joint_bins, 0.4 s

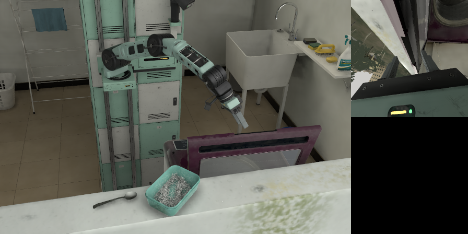R joints -35 57 -14 42 34 51 -77, 888 325 1344, 35 48 -81, -93 4 -37, 60. Torso joints 936. Camera 2019 -222 2211, -80 19 -57, 22 98 2

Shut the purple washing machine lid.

133 142 133 123 129 120 123 139 128
